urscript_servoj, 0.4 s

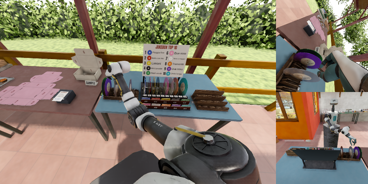R joints 49 0 75 18 -73 -53, 709 -194 218, 42 -19 -89, 66 74 16, 3, tips 15 34 125, 16 59 125, 7 44 74, -10 40 66, -22 39 59. Torso joints 355. Base. Head -32 43. Camera 79 -46 680, 60 -38 -70, -52 -85 2
servoj([0.8599, 0.0032, 1.3013, 0.3125, -1.2705, -0.9200])
rq_move(247)
set_thumb([0.015, 0.034, 0.125])
set_index([0.016, 0.059, 0.125])
set_middle([0.007, 0.044, 0.074])
set_ring([-0.010, 0.040, 0.066])
set_little([-0.022, 0.039, 0.059])
set_torso([0.355])
set_base([0.000, 0.000, 0.0000])
set_head([-0.5498, 0.7513])

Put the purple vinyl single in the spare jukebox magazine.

servoj([0.9559, -0.1153, 1.0656, 0.1966, -1.1272, -0.8932])
set_ring([-0.010, 0.041, 0.065])
set_little([-0.021, 0.039, 0.059])
set_base([0.000, 0.000, 0.0005])
